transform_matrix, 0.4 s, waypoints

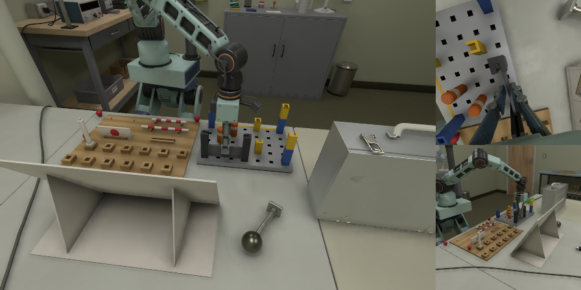R 401 424 70, 0 0 -100, 99 15 0, 16. Base. Camera 961 534 533, -76 -18 -63, -26 97 3
matrix: -0.154 0.988 0.000 0.401 0.988 0.154 -0.002 0.424 -0.002 0.000 -1.000 0.070; gripper: 0.016
base: 0.000 0.000 0.000

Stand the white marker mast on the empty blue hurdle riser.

matrix: -0.152 0.988 -0.002 0.402 0.988 0.152 -0.002 0.424 -0.002 -0.002 -1.000 0.080
